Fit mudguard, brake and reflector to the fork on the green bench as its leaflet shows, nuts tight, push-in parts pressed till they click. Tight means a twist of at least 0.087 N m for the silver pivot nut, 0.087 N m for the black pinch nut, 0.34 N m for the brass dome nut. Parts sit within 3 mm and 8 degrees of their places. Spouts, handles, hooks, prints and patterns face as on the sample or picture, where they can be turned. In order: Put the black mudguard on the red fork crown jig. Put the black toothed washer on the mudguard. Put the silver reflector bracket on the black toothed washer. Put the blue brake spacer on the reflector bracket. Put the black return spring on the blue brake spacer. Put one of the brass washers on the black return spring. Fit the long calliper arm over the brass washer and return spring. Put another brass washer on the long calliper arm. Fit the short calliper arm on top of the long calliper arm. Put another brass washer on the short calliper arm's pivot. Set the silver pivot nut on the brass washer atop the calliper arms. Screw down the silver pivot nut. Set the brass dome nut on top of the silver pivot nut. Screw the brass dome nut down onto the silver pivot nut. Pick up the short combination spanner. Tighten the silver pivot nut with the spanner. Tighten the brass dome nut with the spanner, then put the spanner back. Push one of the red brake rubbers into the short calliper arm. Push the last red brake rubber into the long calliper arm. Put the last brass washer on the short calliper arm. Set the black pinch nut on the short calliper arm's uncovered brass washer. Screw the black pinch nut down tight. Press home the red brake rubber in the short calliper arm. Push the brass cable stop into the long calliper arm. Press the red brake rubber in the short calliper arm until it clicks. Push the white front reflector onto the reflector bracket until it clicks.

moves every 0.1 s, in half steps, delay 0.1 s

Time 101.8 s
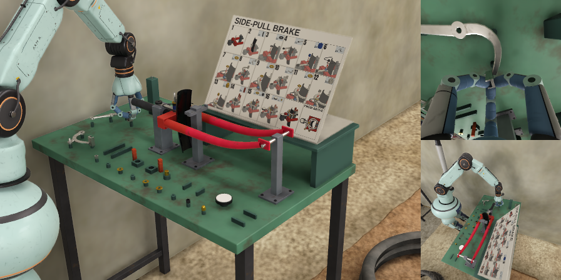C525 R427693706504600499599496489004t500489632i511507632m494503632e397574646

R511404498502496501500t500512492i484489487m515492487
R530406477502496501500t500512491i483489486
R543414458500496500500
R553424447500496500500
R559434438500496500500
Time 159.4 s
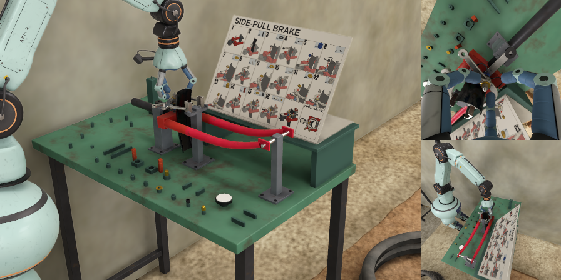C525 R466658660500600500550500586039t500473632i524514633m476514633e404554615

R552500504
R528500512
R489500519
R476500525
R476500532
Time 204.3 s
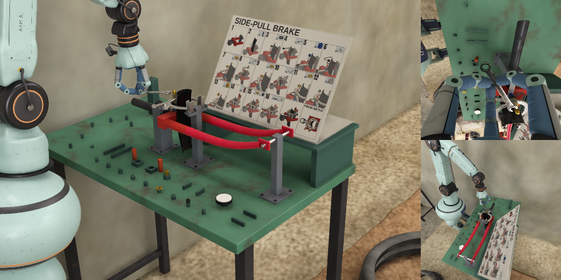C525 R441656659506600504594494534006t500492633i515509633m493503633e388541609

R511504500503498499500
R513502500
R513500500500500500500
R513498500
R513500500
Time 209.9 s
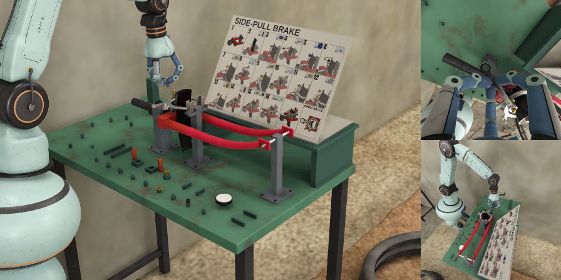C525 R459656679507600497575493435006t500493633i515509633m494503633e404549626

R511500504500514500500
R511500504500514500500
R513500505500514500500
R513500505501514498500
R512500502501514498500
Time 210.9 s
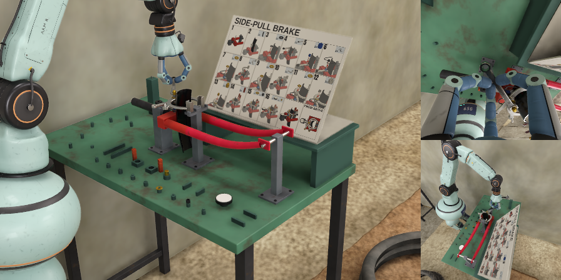C525 R465656680506600496555493417006t500493633i515509633m494503633e407552629

R515500501500514500500
R513500500500514500500
R513500500500514500500
R500500500500496500500
hold
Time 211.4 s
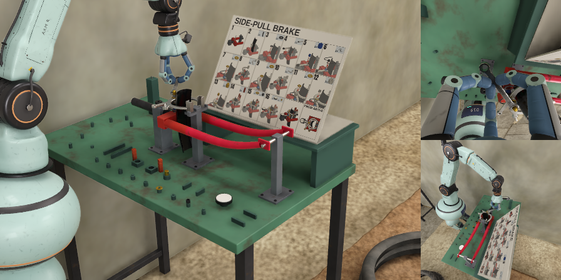C525 R467656680505600495545493411006t500492633i516508633m494503633e409553630

hold
hold
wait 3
R504500501500502500500
hold
hold
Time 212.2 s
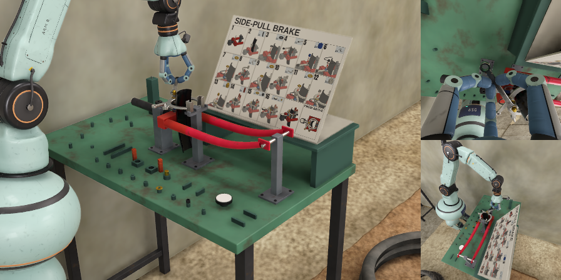C525 R466656680505600495548493413006t500492633i515509633m494503633e409553630

R494500500500488500500
R485500499500478500500
R487500500500484500500
R494500500500494500500
hold
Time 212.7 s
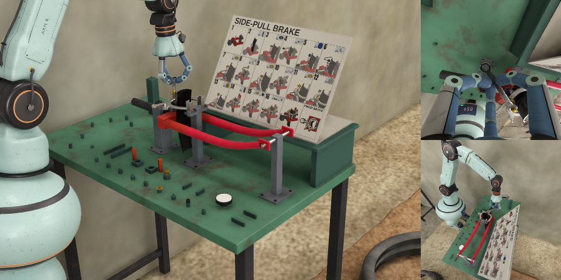C525 R465656680506600496556493418006t500492633i515509633m494503633e407552629

hold
R497500509
R493500519
R492500529
R491500535500498500500
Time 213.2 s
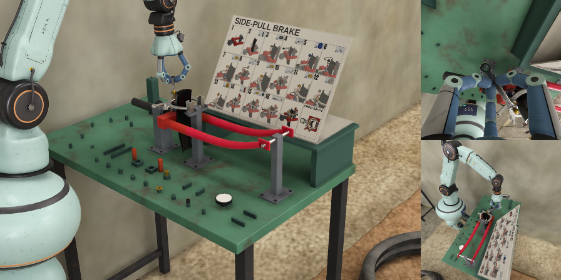C525 R464656683506600496556493418006t500492633i515509633m494503633e408552630

R493504555500492500500
R497512578499486502500
R503518597501480503500
R507522603501474503500
R509524603501472503500
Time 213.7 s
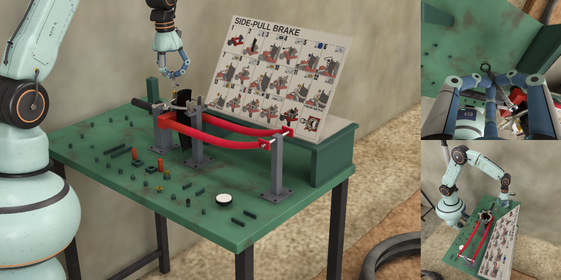C525 R463659702505600496566494425006t500492633i515509633m494503633e411559640

R509524605503472503500
R509524605503470503500
R508526601502470501500
R498538599502470501500
R487548593501472503500
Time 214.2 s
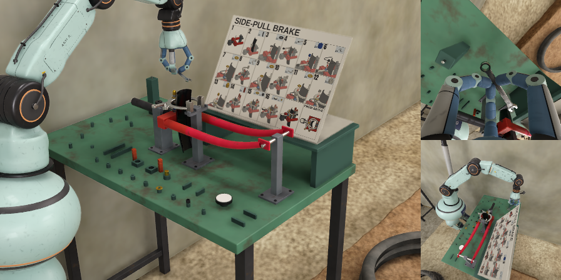C525 R465665730504600498584496446006t500492633i515509633m494503633e418580658

R474562582503470503500
R463570572503470503500
R457576565504470501500
R458578557502472501500
R459580543501476503500
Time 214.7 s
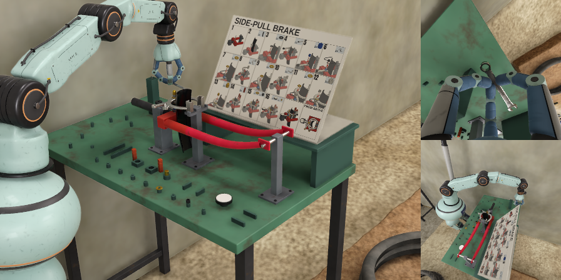C525 R456683750501600499596498471006t500492633i515509633m494503633e418606673

R459580530501482503500
R470568517502488501500
R478556509502492501500
R490538505
R496526501
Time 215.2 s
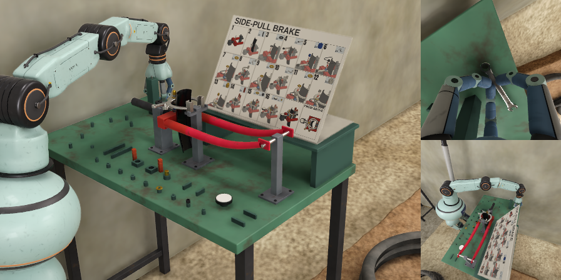C525 R447702756500600500599500484005t500492633i515509633m494503633e414622678

R498512499
R500504500
hold
hold
Rm505498496
Rt500500498i496497497m502500497
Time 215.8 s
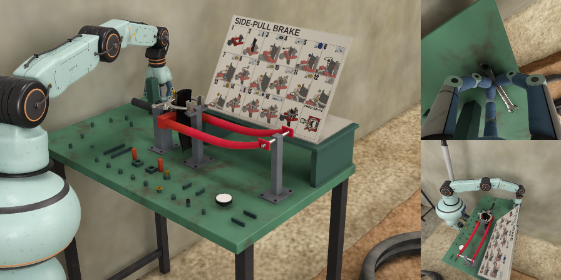C525 R447704757500600500599500484006t500492633i515509633m494503633e414623678

Rt500494499i498499498m495503498
Rt500490501i500500499m491506500
Rt500490501m491506501
Ri501501501m494505501
Rt500498500m498502500
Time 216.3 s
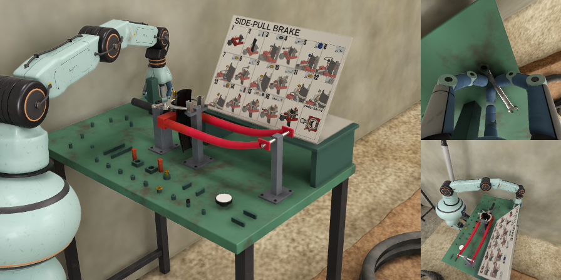C525 R447704756500600500599500484017t500483633i515509632m486508632e414624678

hold
R500496500t500501500
R500478500
R503454499500498500500
R512426496
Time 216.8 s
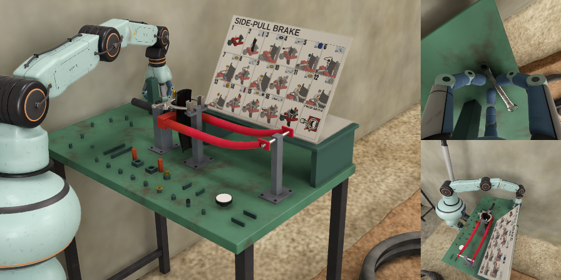C525 R447702757500600500599500484020t500482633i515509633m484510633e414622678

R523408489500496500500
R529400479
R527402465500496500500
R520408445
R509420429498498499500
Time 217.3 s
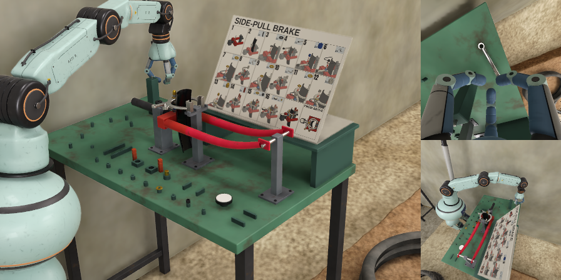C525 R452681753500600501599500486020t500482633i515509633m484510633e416606673

R495432415497498501500
R485446407497496501500
R479460401
R472470396500498500500
R469480397
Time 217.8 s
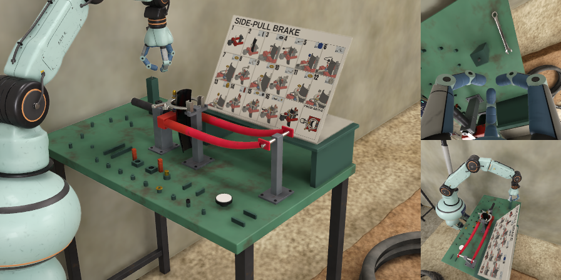C525 R451662729500600501599500489020t500482633i515509633m484510633e412573656

R468488395497498501500
R468496395
R468502395497498501500
R471508394
R471514394497498501500
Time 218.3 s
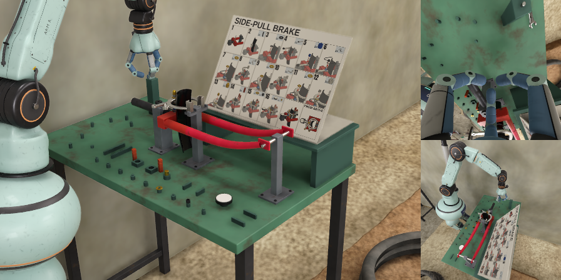C525 R443659701500600501600500491020t500482633i515509633m484510633e403554636

R474522397497496501500
R478528396
R482534398
R485542401500498500500
R491552407
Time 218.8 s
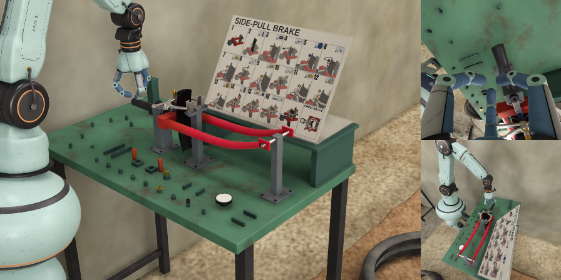C525 R437666672500600500600500493020t500482633i515509633m484510633e397546621

R497562414498498499500
R501572426497498501500
R504578442
R505570463498498499500
R502556482
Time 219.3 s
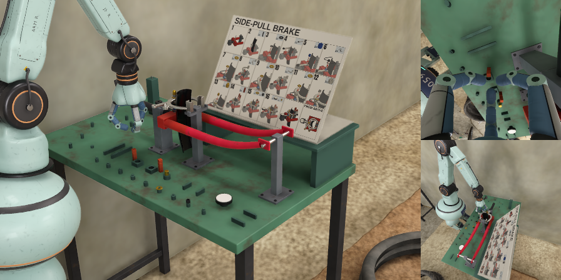C525 R436683651499600500600501495020t500482633i515509633m484510633e401547621

R500528494
hold
R500500500
hold
R500502500500498500500
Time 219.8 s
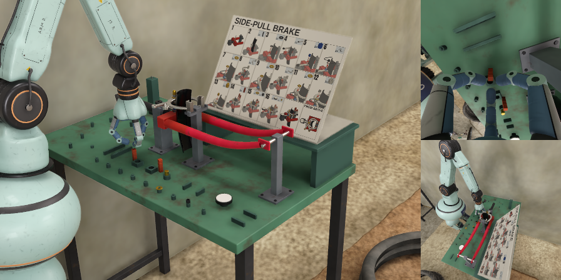C525 R436691648500600500600500496020t500482633i515509633m484510633e407550626

R501514498500496500500
R501526496500494500500
R501530496
R499526497
R500514500
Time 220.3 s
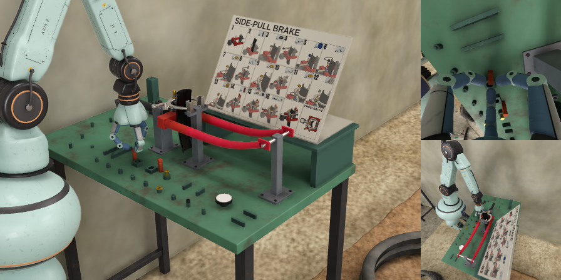C525 R436695648500600500600500499020t500482633i515509633m484510633e410553628

hold
R500500500
hold
Rt500505500i496497500m504497500
hold
Rt500505500i496497500m504497500
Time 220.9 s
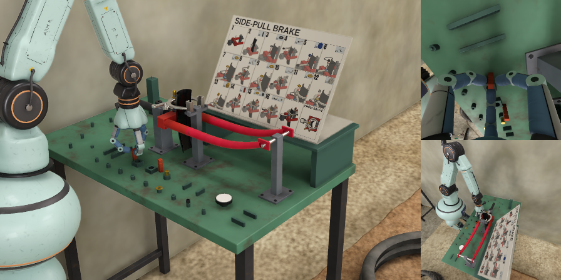C525 R436697648500600500600500499018t500483633i515509633m485509633e411554630

Rt500505500i495497500m504497500
Rt500500499i499499499m501499499
Rt500506495i491495493m509495493
Rt500512490i484491485m516491486
Rt500515488i480489481m520489482
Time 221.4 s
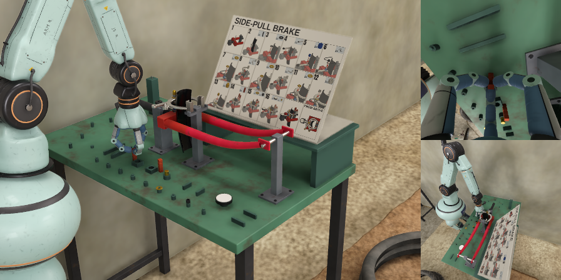C525 R436697648500600500600500499009t500488632i511506632m489506632e411554630

hold
Rm519489483
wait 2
R500476500500488500500
R502448501500474500500
R503420497500458500500
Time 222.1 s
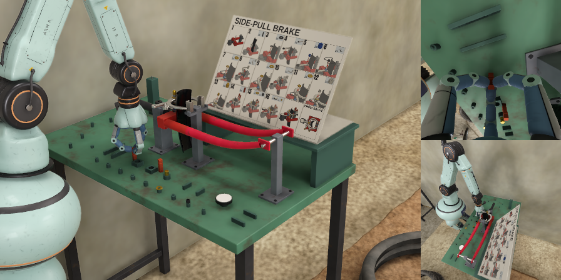C525 R436695648500600500600500502008t500488632i511506632m489506631e410552628

R505402493500446500500
R512392491500440500500
R519388488500438500500
R531394484497436501500
R545400482497432501500
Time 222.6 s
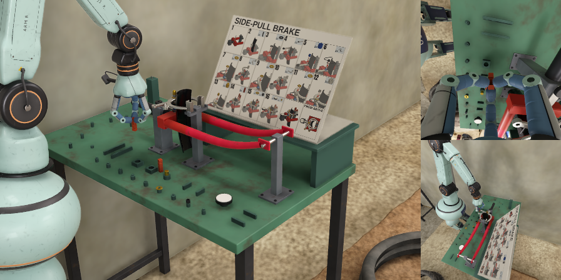C525 R439669646501600501587499549008t500488632i511506632m489506631e392542612

R562410482499430502500
R578424484500430500500
R595440485498428499500
R607458488498428499500
R609476493498426499500
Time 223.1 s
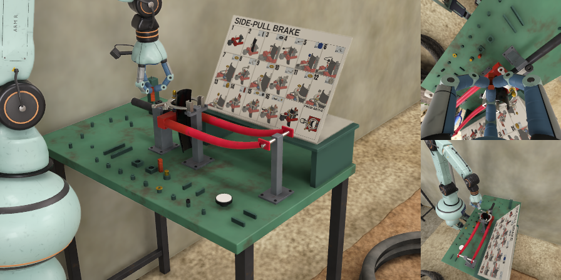C525 R456647642500600501540499592008t500488632i511506632m489506631e389541608

R601490496498424499500
R577504498499430497500
R549514501501440498500
R523510500501462498500
R506504500
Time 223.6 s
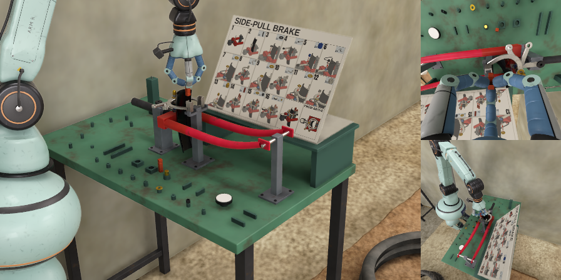C525 R479644641500600500477500597008t500488632i511506632m489506631e405546613

hold
hold
hold
R498504499500498500500
R497508497502496501500
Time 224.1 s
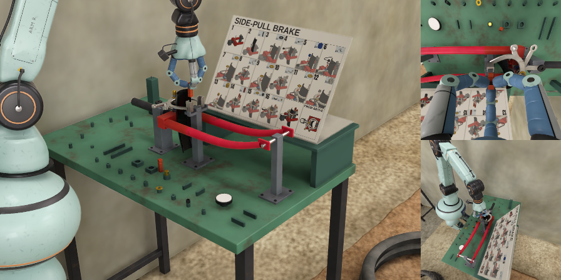C525 R480645641500600500471500596008t500488632i511506632m489506631e406546614

R497510497
R499512497
R500512500
R500512500
R500508500
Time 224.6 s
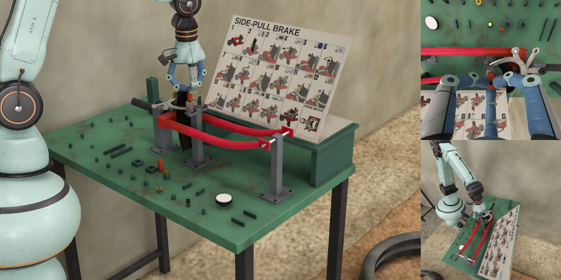C525 R480648640500600501469499595008t500488632i511506632m489506631e407546614

hold
hold
hold
R498518499
R498534499499498502500
R498534499
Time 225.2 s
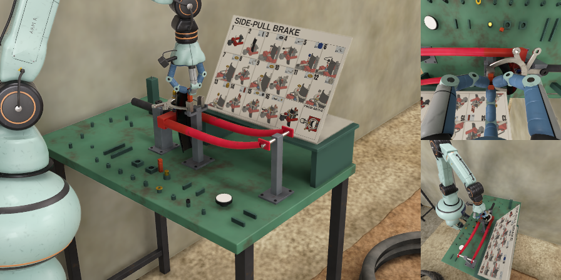C525 R480650640500600501469499595008t500488631i511506632m489506631e407547614

R498526499500500500500
R498518499
R498516499
R496516499
hold
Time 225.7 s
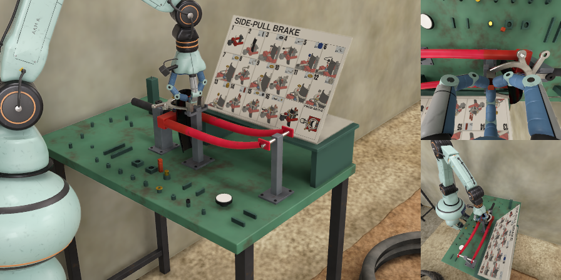C525 R480655640500600501469499595008t500488631i511506631m489506631e410548615

hold
R496506499
R496498499
R496496499
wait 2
R498500499
hold
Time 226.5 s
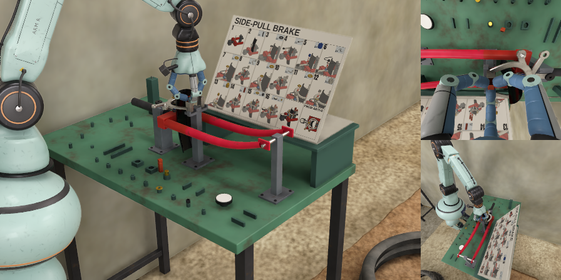C525 R480655640500600501469499595008t500488631i511506632m489506631e409548615

hold
hold
R500500500
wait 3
Rt500510493i485492489m514492489
Rt500503498i495497497m505497497
Rt500499500i501500500m499500500
Rt500496500i503502500m497502500
Rt500496500i503502500m497502500
hold
Rt500498500m498501500
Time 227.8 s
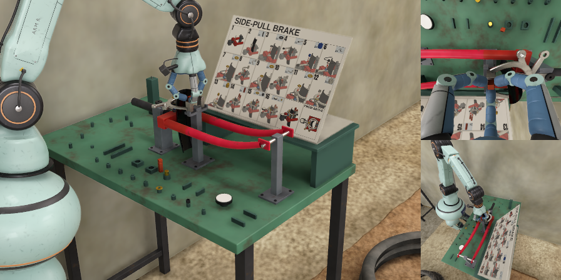C525 R480655640500600501469499595015t500484632i514508632m487508632e410548615

Ri501501500
R500496500t500499501m499501501
R498478499500504500500t500499501i501501501
R491464495501508503500
R473468480503520503500
R457482467505530504500
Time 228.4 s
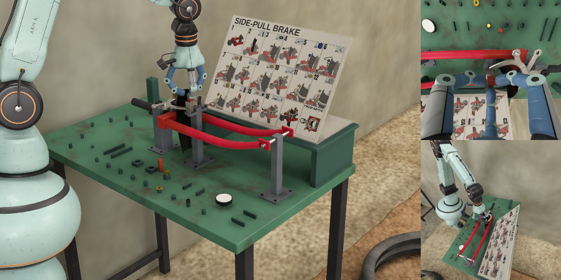C525 R478650639499600502473498596019t500482633i515509633m485509633e407547614

R447504459505534504500
R443524458505536504500
R445542463507538505500
R448552466507538505500
R456562474505536504500
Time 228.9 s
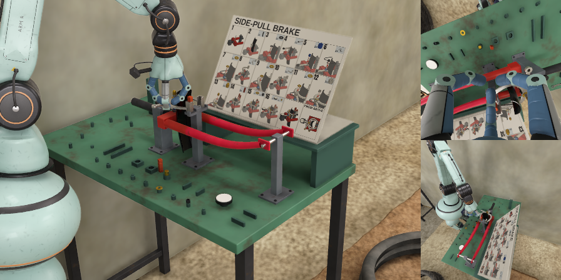C525 R464655629497600508507492599019t500482633i515509633m485509633e397543609

R463572480505536504500
R470582489506536502500
R478588496506534502500
R488596509506532502500
R498596516506528500500
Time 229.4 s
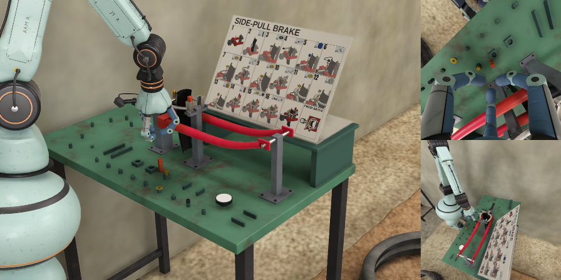C525 R456674625498599514536488592019t500482633i515509633m485509633e403544610

R504576518504518499500
R507550515503510499500
R505524510
hold
hold
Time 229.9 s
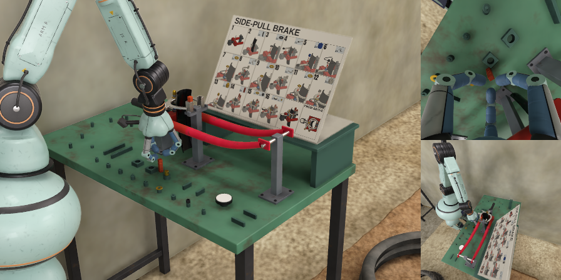C525 R457691630500599517550485585019t500482633i515509633m485509633e418552615

hold
hold
R501514503500502500500
R502528505
R502530507
R501524504
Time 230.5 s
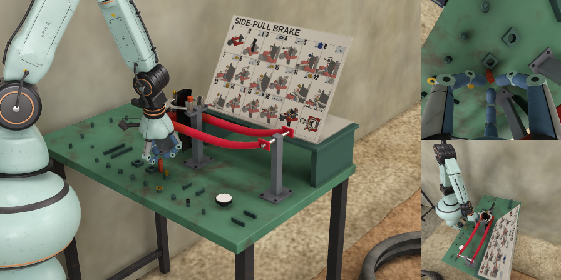C525 R457694630500599517551485585019t500482633i515509633m485509633e421553616

R499514502
hold
hold
hold
Rt500505500i496497500m504497500
hold
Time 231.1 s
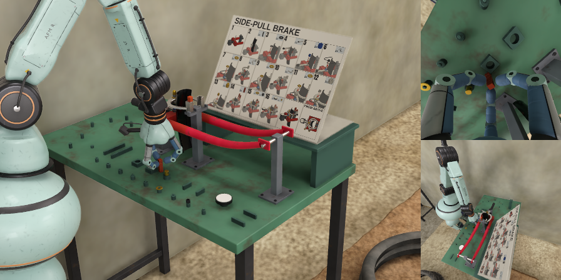C525 R457697631500599517551485585019t500482633i515509633m485509633e424555617

Rt500505500i495497500m504497500
Rt500499500i495497500m501500500
Rt500500499i499500499m501499499
Rt500506496i492496494m509495494
Rt500512492i487492488m515491488
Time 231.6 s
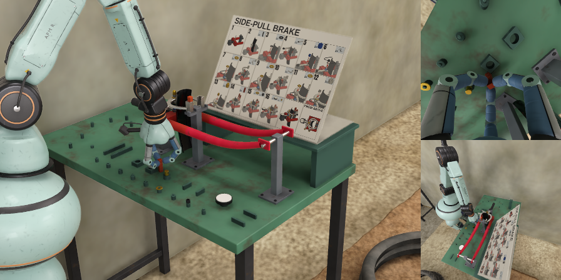C525 R457697631500598517551485585011t500485633i510506633m488507633e424555617

Rt500512492i486492488m515491487
Ri487493490m515491488
hold
hold
R499480496500498500500
R499456491500494500500
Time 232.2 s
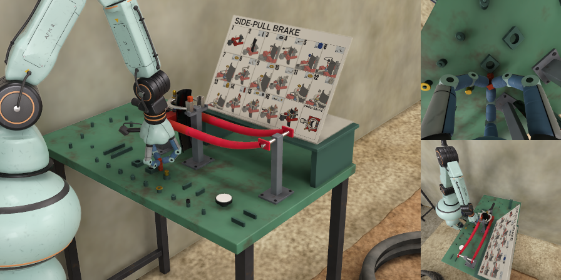C525 R457697631500598517551485585008t500487632i509505631m489507632e424555617

R495430483498484499500
R494412476497472501500
R496404477496456501500i487492490m515490487
R502400482494442500500t500513490i485491488m517489485
R513404494492434499500t500515489i483490486m519488483
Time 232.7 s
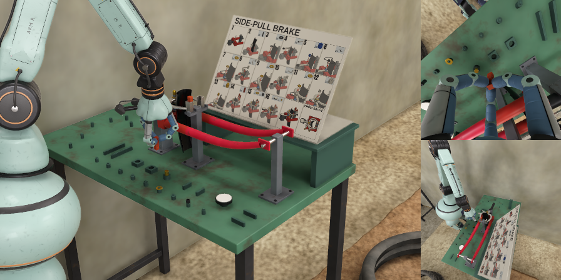C525 R456678626497599516532486594008t500487632i509505631m489507632e407546611

R526408505492430497500t500516488i482490484m520487481
R536416519494428498500
R543420528495426496500
R551430540495428496500
R560436547498428495500
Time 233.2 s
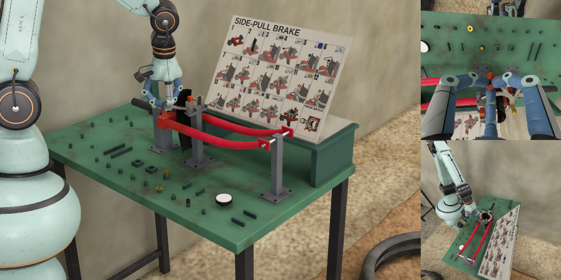C525 R464652629494600505462493592008t500487632i509505631m489506632e397543609

R569444555498428495500
R572456560498430495500
R567480556500432494500
R560500552501432492500
R539518533502442494500i483490485
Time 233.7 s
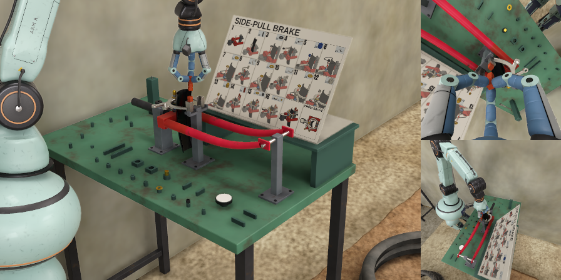C525 R482641644497600500413498549008t500487632i509505631m489506632e407547614

R520528516501454496500
R507520505501474496500
R499508502501492498500
hold
R500500500
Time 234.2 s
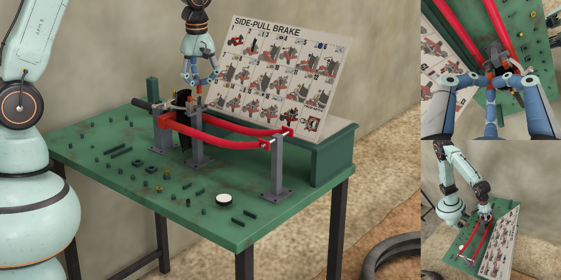C525 R486645647500600500403500523008t500487632i509505631m489506632e412549617

hold
R499504497503498499500
R499510497503494497500
R499512497
R498512499
R500512500
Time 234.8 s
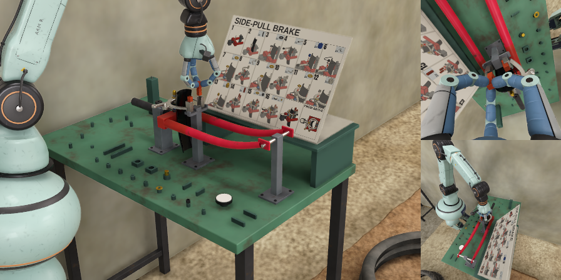C525 R486647647501600501402501520008t500487632i509505631m489506632e412549617

R500510500t500516487i483490486m519486481
R500506500
hold
hold
hold
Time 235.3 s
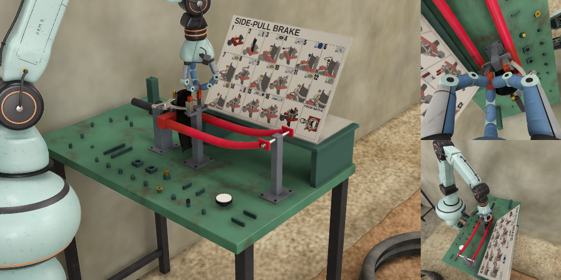C525 R486649647501600501402501520008t500487632i509505632m489506632e413549617

R500518500
R500534500
R502534501
R501522503
R501528503t500515488i482489482m521488481
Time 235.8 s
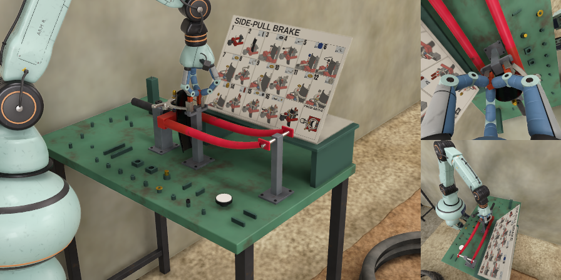C525 R486653647501600501402501520008t500487632i509505631m488506632e414550618

R501532503503500499500
hold
hold
R503520503
R501510503
